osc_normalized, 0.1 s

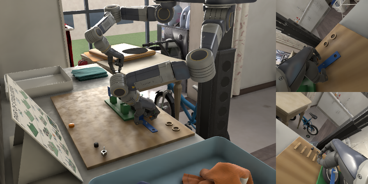R 388 -206 139, 0 0 -100, -100 -5 0, 5, tips 16 33 125, 16 61 126, 6 45 63, -10 43 56, -22 42 51. L 423 197 22, -5 -20 -98, 100 2 -6, 21, tips 17 -22 106, 17 -72 108, 6 -43 74, -10 -40 66, -21 -39 59. Base. Camera 876 1076 555, -40 -84 -37, -90 44 -3

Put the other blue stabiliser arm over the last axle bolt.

[0.000, 0.000, 0.000, 0.000, 0.000, 0.000, 1.00, 0.000, 0.000, 0.000, 0.000, 0.000, 0.000, 0.000, 0.000, 0.000, 0.000, 0.000, 0.000, 0.000, 0.000, 0.000, -0.001, 0.001, -0.036, 0.000, 0.000, 0.000, 0.57, 0.000, 0.000, 0.000, 0.000, 0.000, 0.000, 0.000, 0.000, 0.000, 0.000, 0.000, 0.000, 0.000, 0.000, 0.000, 0.000, 0.000, 0.000]
